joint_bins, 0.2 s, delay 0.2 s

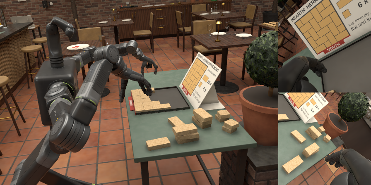R joints 108 81 -59 128 -78 91 -149, 330 -289 349, 0 0 -100, 94 35 0, 96, tips 15 -12 123, 21 106 124, 4 106 125, -13 107 122, -28 104 102. L joints 88 68 -76 96 68 -69 36, 544 396 187, -1 0 -100, -99 -11 1, 74, tips 15 -3 125, 24 -92 125, 6 -92 125, -10 -40 66, -21 -39 59. Torso joints 269. Base. Camera 198 -1231 783, 15 90 -41, 98 -19 -7

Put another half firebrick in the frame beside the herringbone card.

128 128 128 128 128 128 128 255 128 128 128 128 128 128 128 128 128 128 128 128 128 128 128 130 120 128 121 121 123 135 196 128 128 128 128 128 128 128 128 128 128 128 128 128 128 128 128 128 128 128
